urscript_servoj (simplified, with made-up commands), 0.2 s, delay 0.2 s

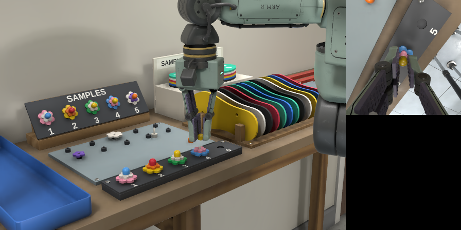R joints 68 107 -70 131 -64 93 -55, 555 13 58, 0 -1 -100, -85 -53 0, 11. Torso joints 544. Base. Camera -98 581 357, 76 -58 -29, -61 -79 -3
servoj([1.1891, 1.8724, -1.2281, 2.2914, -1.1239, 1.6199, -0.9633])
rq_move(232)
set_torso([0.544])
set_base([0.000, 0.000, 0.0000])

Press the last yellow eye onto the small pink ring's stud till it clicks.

servoj([1.1805, 1.8647, -1.2537, 2.3202, -1.1464, 1.5961, -0.9372])
rq_move(241)
set_base([0.000, 0.000, 0.0001])
